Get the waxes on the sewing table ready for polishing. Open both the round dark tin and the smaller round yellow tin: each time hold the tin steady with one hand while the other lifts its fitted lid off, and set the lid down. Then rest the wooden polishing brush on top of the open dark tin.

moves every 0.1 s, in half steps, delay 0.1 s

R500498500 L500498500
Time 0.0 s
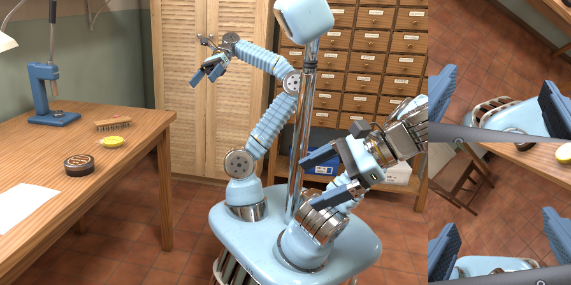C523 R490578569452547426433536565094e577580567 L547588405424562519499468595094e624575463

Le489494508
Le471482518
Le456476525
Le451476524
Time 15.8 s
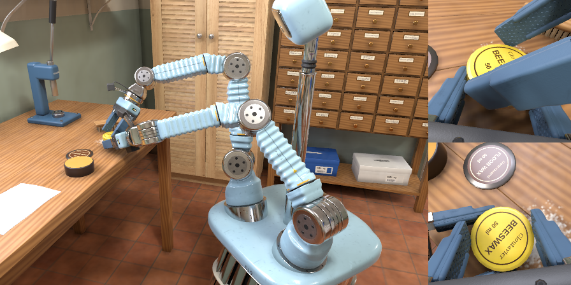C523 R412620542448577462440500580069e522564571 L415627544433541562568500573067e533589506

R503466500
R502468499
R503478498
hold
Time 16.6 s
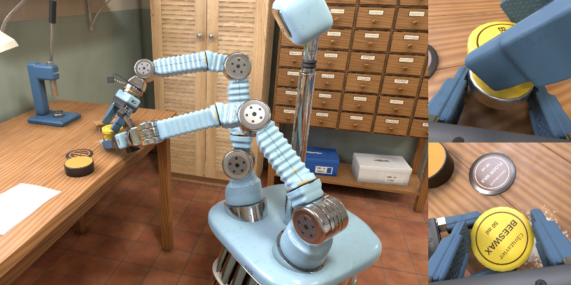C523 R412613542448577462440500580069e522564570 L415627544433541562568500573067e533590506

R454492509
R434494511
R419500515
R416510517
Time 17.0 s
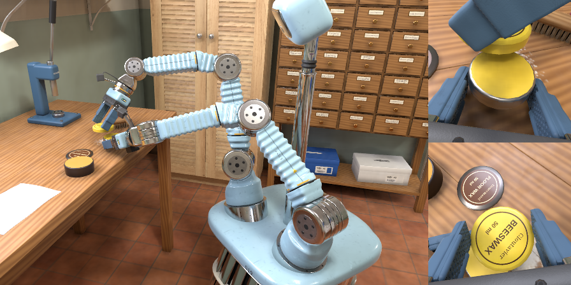C523 R401612544449577462440500580069e514565571 L415627544433541562568500573067e533589506

R422526515
R435542513
R447550509
R459552508
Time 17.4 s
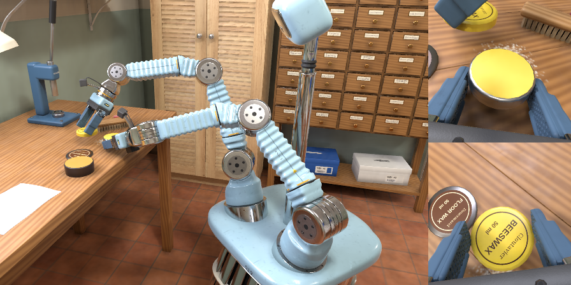C523 R385621547449577462440500580069e495571574 L415627544433541562568500573067e533589506

R474542505
R487530502
R498518501
R503510500
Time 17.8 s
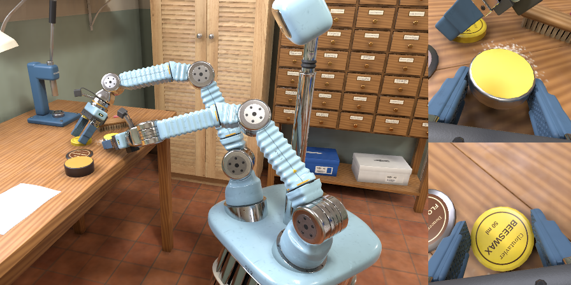C523 R381628548449577462440500580069e491573574 L415627544433541562568500573067e533589506

R503502500
R502498499500500500517
hold
hold
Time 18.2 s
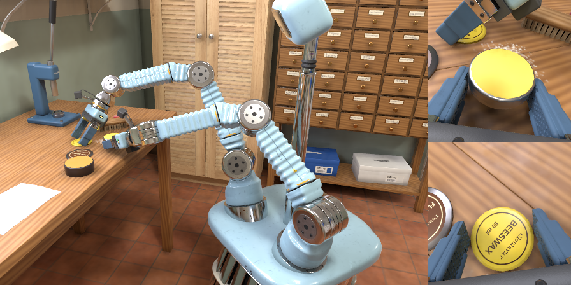C523 R381629548448577462440500580080e491573574 L415627544433541562568500573067e533589506

hold
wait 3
R506484498
R513470498
R532446494
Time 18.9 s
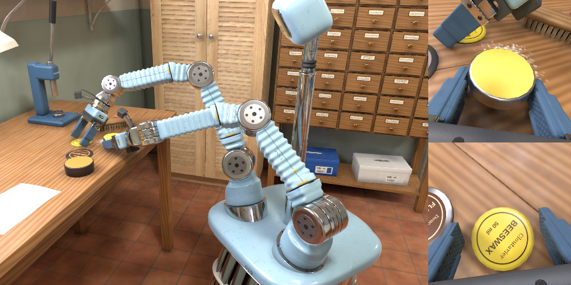C523 R381628548449577462440500580086e492573574 L414627544433541562568500573067e533589506

R553434488
R578444485
R596466482
R605486480
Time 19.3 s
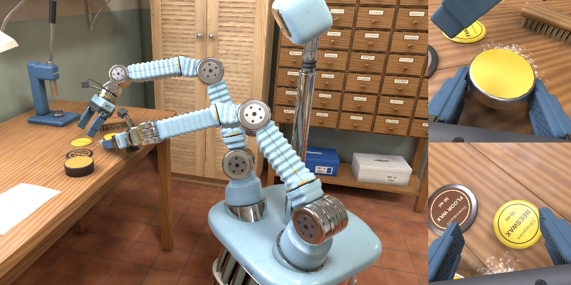C523 R391618546448576462440500580086e502569573 L415627544433541562568500573067e533589506

R602498480500500500500e595478480
R575512484
R547522490
R524524495 L502498499
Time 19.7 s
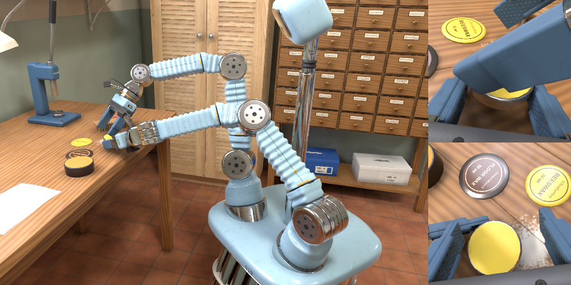C523 R410618542448576462441499580086e521564570 L415627544433541562568500573067e533590506

R509516498
R504508499
R502502499
hold
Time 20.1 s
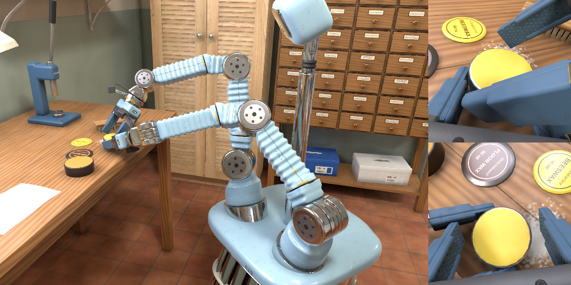C523 R412622542448576462440500580086e522564570 L415627544433541562568500573067e533590506

R502496499500500500460
R503496500500500500460
R503496500500500500460
R503496500500500500460
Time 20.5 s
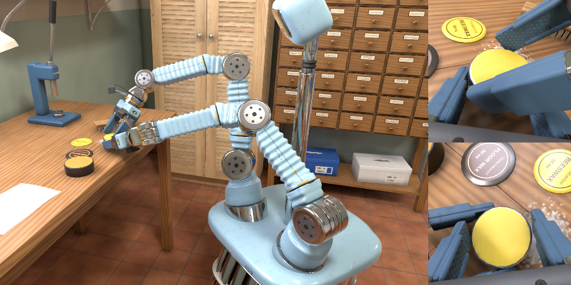C523 R412622542448577462440500580066e522564570 L415627544433541562568500573067e533590506

R502496499500500500490
R502496499500500500490
R502496499500500500490
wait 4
L503496500500500500519
hold
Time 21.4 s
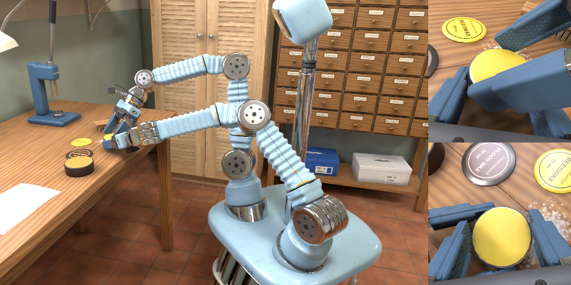C523 R412622542449577461440500580065e521564570 L415627544433541562568500573069e533590506

hold
hold
R501498502
R500504503
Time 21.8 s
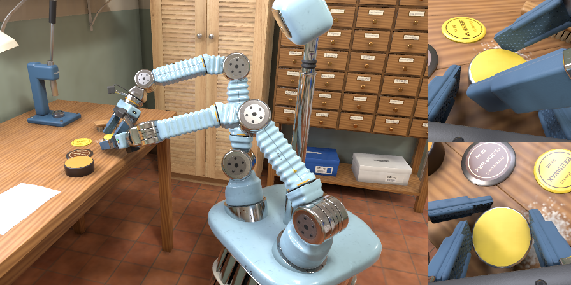C523 R412622542449577462440500580065e521564570 L415627544433541562568500573086e533590506

R500512503
R498518504
R498518504
R501512502
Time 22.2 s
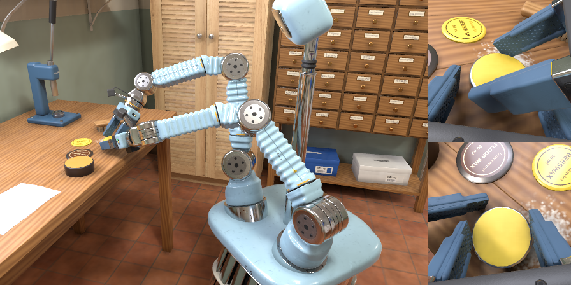C523 R411625543448577461440500580065e520564570 L415627544433541562568500573086e533590506

R502504499
R502498499 L503496498
R502498499500500500521
L502496499
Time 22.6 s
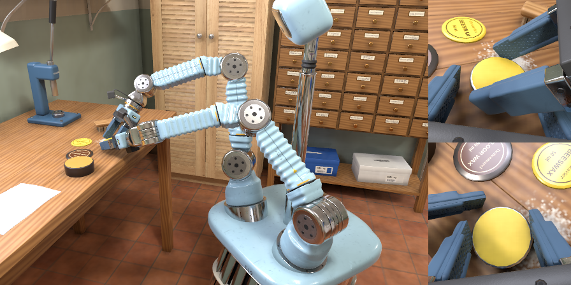C523 R411627543449577461440500580068e520564570 L415627543433541562568500573086e533590506

hold
hold
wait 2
R501488502 L511492492
R501478504 L523486481
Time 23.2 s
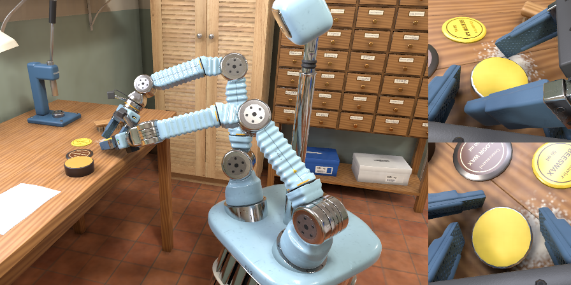C523 R411627543449577461440500580086e520564570 L415627543433541562568500573086e533590506

R499462516 L539478462500498500500
R496452528501500502504 L549474445499496498500
R489450550500502503500 L550474423498490497500
R485458568498504501500 L546476407497484492500
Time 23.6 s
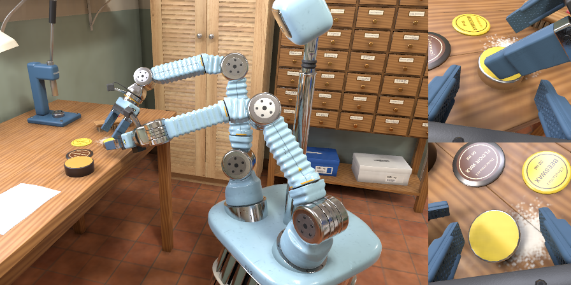C523 R410620547448576462440500580091e520564570 L422623535432541561567500574086e539584504

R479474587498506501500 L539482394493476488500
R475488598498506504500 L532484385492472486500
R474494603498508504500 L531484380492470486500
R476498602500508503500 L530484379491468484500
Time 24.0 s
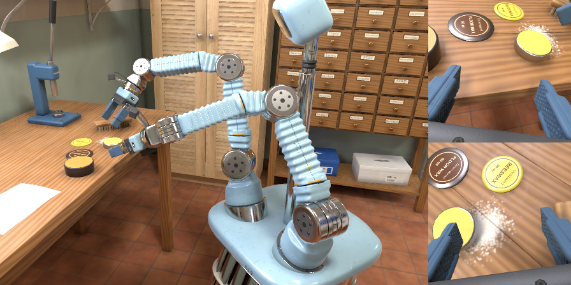C523 R405616565446575463443500582090e517565572 L430620514427549548554498584086e549576499

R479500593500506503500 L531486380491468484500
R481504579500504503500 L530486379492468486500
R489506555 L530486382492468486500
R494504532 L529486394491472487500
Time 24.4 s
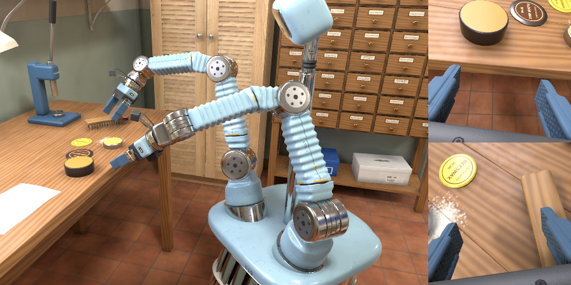C523 R401617584443574464446500584090e509568575 L436617487424559526532498595086e556572497

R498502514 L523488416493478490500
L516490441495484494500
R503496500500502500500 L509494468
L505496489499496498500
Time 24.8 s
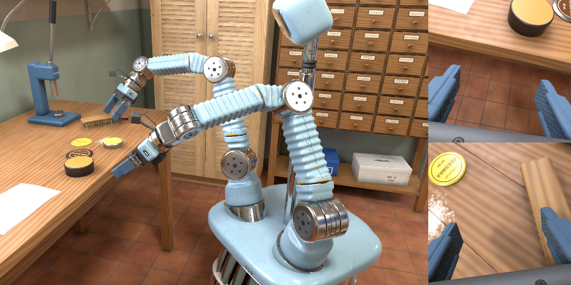C523 R400618586443574464447500585090e508568576 L440616475425564516521500598086e557572497

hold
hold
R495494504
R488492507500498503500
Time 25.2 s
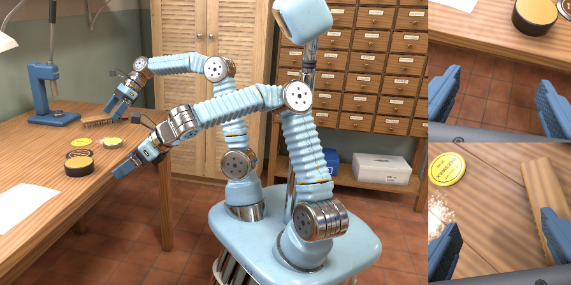C523 R400617586443574465447500585090e508568576 L440616474425564515520500598086e557572498

R473494517500496503500
R457494526498494504500
R446498532498492504500
R445498533496492505500
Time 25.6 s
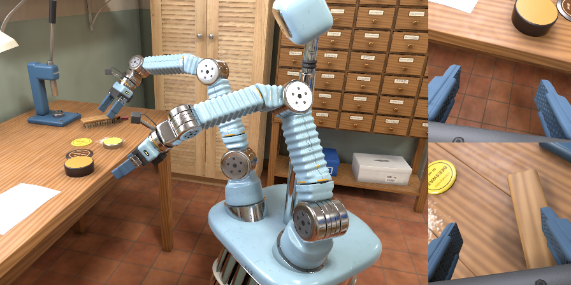C523 R393617590443573462445500583090e501570578 L440616474425564515520500598086e557572498

R455498526498494504500
R471498518498496504500
R487498509
hold
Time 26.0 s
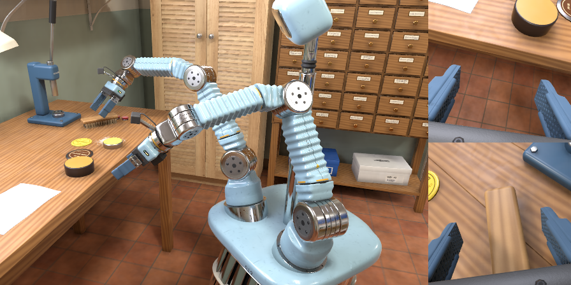C523 R385618595443571458441500581090e489577582 L439616474425564515520500598086e557572498

hold
hold
R502502499500502500500
R503510498502504499500
R503518498502504499500
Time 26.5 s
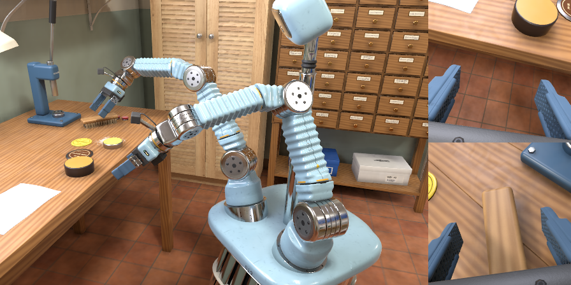C523 R385618595443571459442500581090e489577582 L440616474425564515520500598086e557572498

R503522498500504500500
R502520499
R503514500
hold
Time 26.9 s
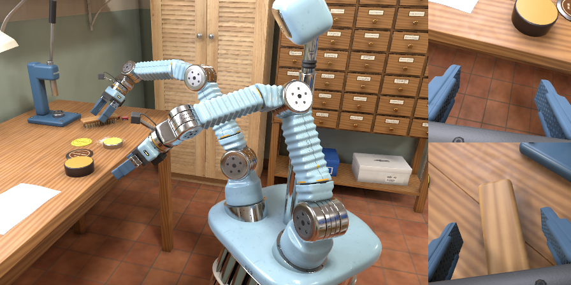C523 R385623595442571460444500583090e490577581 L439616474425564515520500598086e557572498

hold
R502496499
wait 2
R503496498500500500460
R503496498500500500460
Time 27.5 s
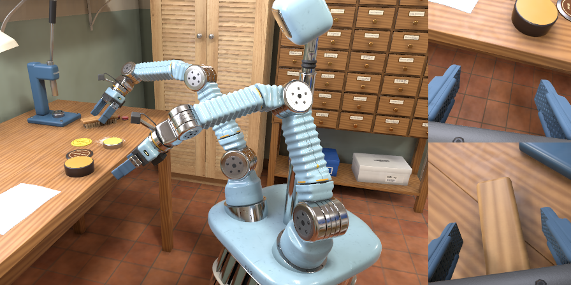C523 R385624595442571460444500583088e490577581 L439616474425564515520500598086e557572498

R502496499500500500460
R503496500500500500460
R503496500500500500460
R503496500501500502490
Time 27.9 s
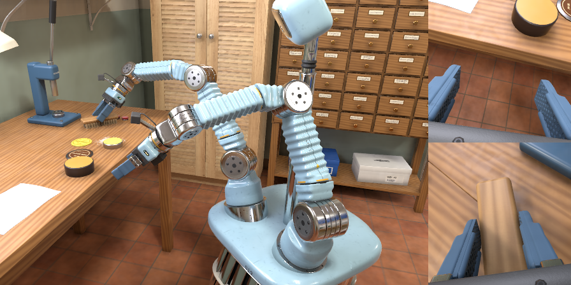C523 R385624595442571460444500583045e490577581 L439616474425564515520500598086e557572498

R502492499501500502490
R502486496500500500490
R503472490
R506456478
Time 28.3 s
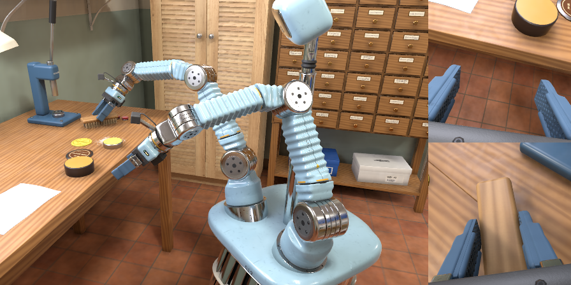C523 R385622594442571460444500583044e491576581 L439616474425564515520500598086e557572498

R508446460
R511446437500498500500
R512458419500496500500
R515474402500494500500
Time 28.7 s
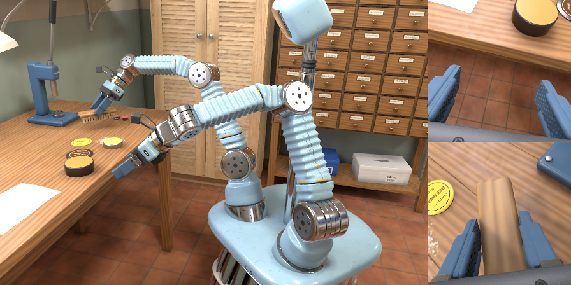C523 R386613583443571460443500582044e495573578 L440616474425564515520500598086e557572498

R517486391500492500500
R519490387500490500500
R519492384500490500500
R519494384500490500500
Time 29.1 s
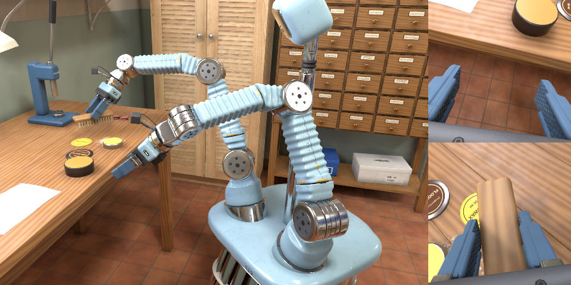C523 R389611563445572457439500579044e500570575 L439616474425564515520500598086e557572498

R518494385500492500500
R518494385500492500500
R519494387498490501500
R519494387498490501500
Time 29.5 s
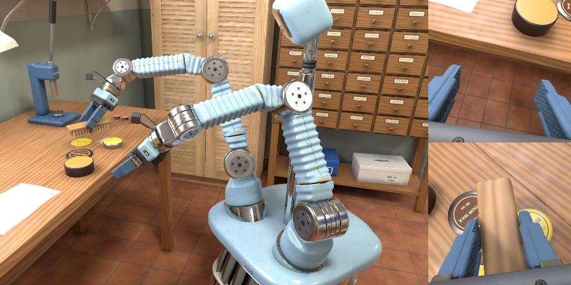C523 R392611540447572454434500575044e503568573 L439616474425564515520500598086e557572498

R519494387500490500500
R519494387500492500500
R519496387500492500500
R517496391498492501500
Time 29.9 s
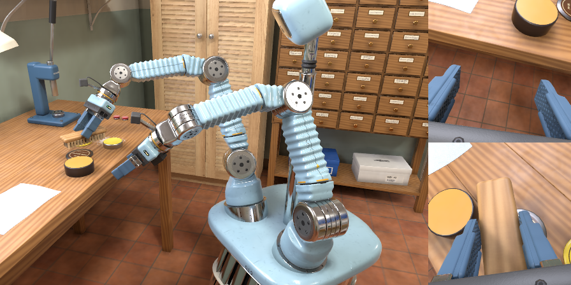C523 R396611515451572451429500571044e501568570 L440616474425564515520500598086e557572498

R515498399498492501500
R515504412
R510506433
R506506458500498500500
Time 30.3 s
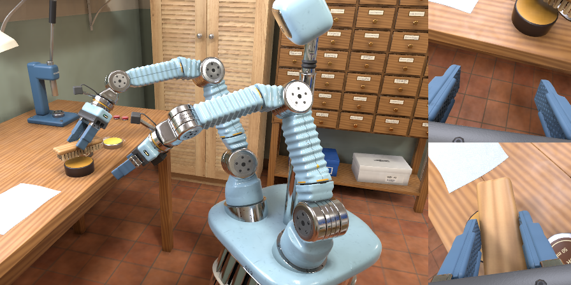C523 R398612497452571449427500568044e496569567 L439616474425564515520500598086e557572498

R506502478
hold
R503496498
hold
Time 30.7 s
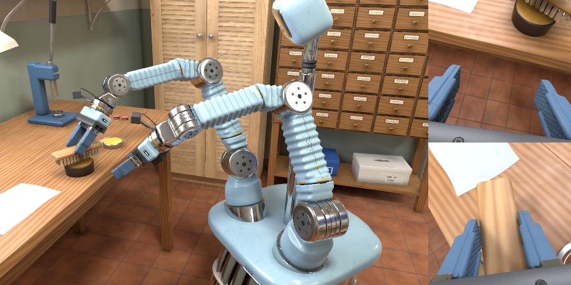C523 R399613494453571448426500567044e495569566 L440616474425564515520500598086e557572498

hold
R503500500
R503504500
R503510500
R502512499
R502510499
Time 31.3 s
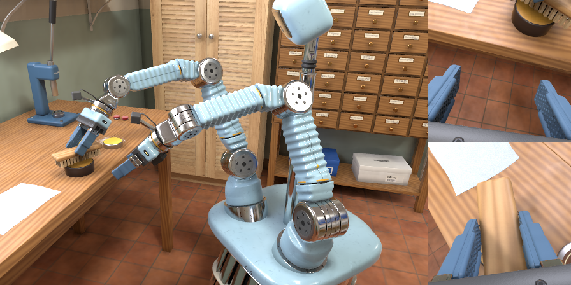C523 R399615494453571448426500567044e495569566 L439616474425564515520500598086e557572498

R502506499
hold
R503502500500500500522
hold
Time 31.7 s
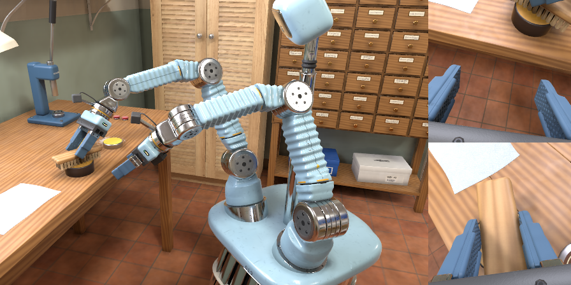C523 R398616494453571448426500567044e495569566 L440616474425564515520500598086e557572498

hold
hold
hold
hold
R503488500501500502528
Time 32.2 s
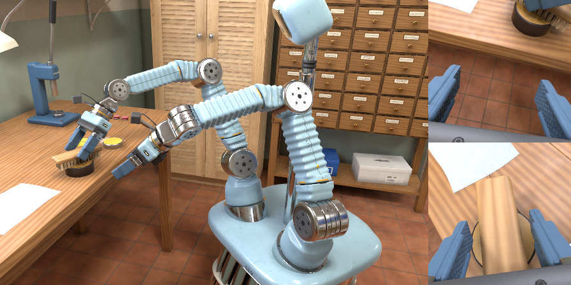C523 R398617494453571448426500567066e495569566 L439616474425564515520500598086e557572498

R508476504
R515460514
R526450525
R542442544
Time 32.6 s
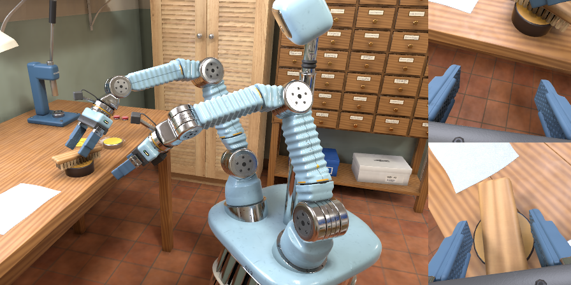C523 R400613495452571448426499567066e497569567 L439616474425564515520500598086e557572498

R553442555 L503496500
R558442562
R557448560
R545462544
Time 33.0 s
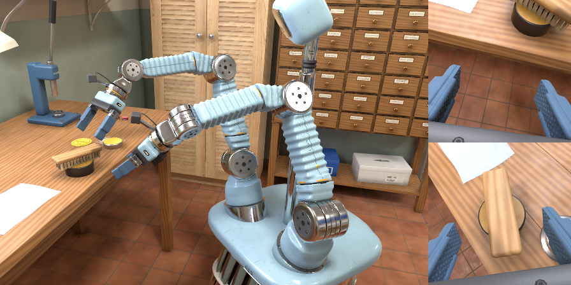C523 R409602506452571448426499568094e509566571 L440616474425564515520500598086e557572498

R531474529
R516486515
hold
hold
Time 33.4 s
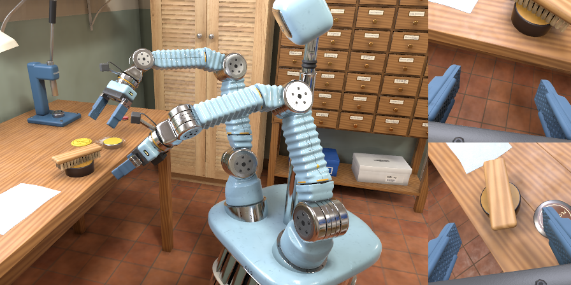C523 R415597512452571448426499568094e517565573 L440616474425564515520500598086e557572498

hold
hold
hold
hold
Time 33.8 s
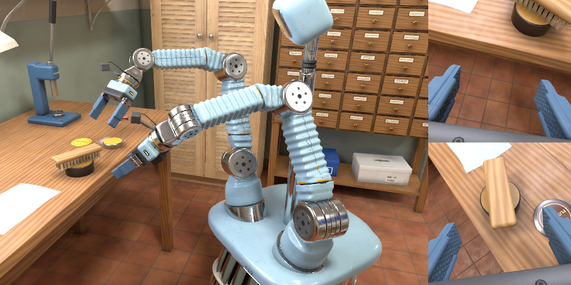C523 R415597513452571448426499567094e517565573 L439616474425564515520500598086e557572498

hold
hold
hold
hold
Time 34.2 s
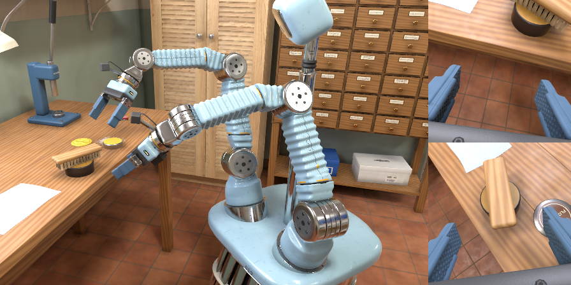C523 R415597513452571448426499567094e517565573 L440616474425564515520500598086e557572498

done
